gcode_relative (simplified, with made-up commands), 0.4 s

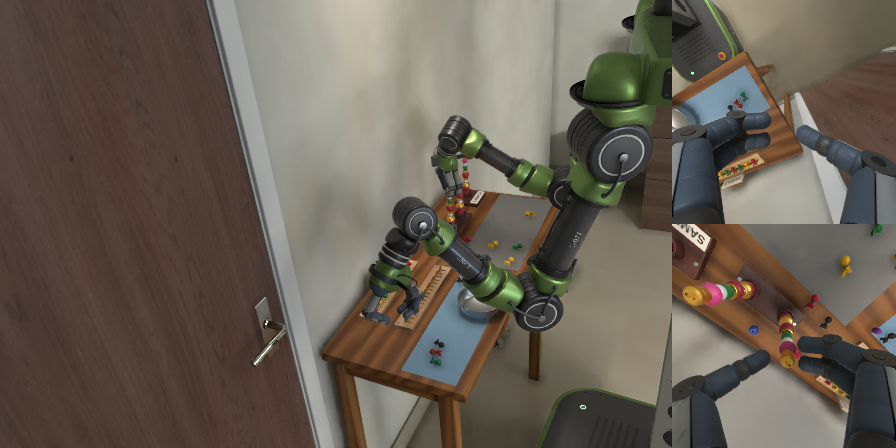R 600 -179 952, 0 1 -100, -74 67 0, 26, tips 0 -22 130, 12 21 131, -12 21 131. L 423 488 1029, 0 0 -100, 50 86 0, 24, tips 0 21 130, 12 -21 130, -12 -20 131. Base. Camera -116 1335 1880, 52 -68 -51, -83 -53 -15

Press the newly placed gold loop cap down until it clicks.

T1 G91 G1 X-0.1 Y-0.2 Z0.7 A0.0 B0.0 C0.0 S21.8
T1 M100 (thumb) 0.0 1.6 0.6
T1 M100 (index) 0.0 -2.0 0.3
T1 M100 (middle) 0.0 -1.9 0.1
T2 G91 G1 X0.0 Y0.0 Z0.0 A0.0 B0.0 C0.0 S23.8
